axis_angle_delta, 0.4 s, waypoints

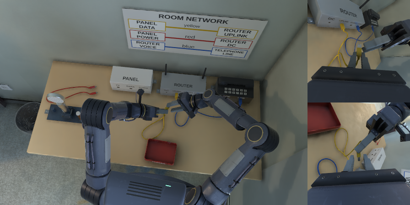R 500 -41 159, -4 78 -63, 35 60 72, 29. L 482 -8 144, 29 -78 -56, -35 -63 69, 14. Base. Camera -26 -39 1471, 38 6 -92, 13 -99 -1

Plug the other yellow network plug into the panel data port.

right position: 0.3 -5.6 5.9; rotation: 0.43 -0.41 0.80 0.1
left position: 0.3 1.4 -0.1; rotation: 0.69 -0.37 0.62 3.2; gripper: 0.0
base: 0.0 0.0 0.0
